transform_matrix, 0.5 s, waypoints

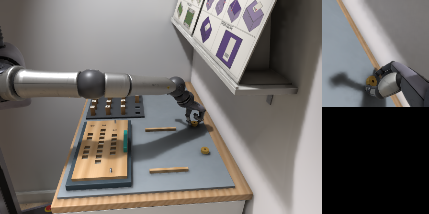R 710 -238 23, 0 0 -100, 100 0 0, 12, tips 13 23 104, 13 58 105, 5 37 58, -9 34 52. Base. Camera 250 -996 552, 34 82 -47, 93 -37 3
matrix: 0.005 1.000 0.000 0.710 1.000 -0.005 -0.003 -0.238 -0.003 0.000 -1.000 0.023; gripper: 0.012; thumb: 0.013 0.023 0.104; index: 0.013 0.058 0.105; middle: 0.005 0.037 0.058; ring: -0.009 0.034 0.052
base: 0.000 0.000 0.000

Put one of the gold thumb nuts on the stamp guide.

matrix: 0.005 1.000 0.000 0.709 1.000 -0.005 -0.003 -0.238 -0.003 0.000 -1.000 0.048; gripper: 0.000; thumb: 0.014 0.033 0.101; index: 0.014 0.047 0.102; middle: 0.005 0.037 0.053; ring: -0.009 0.035 0.048
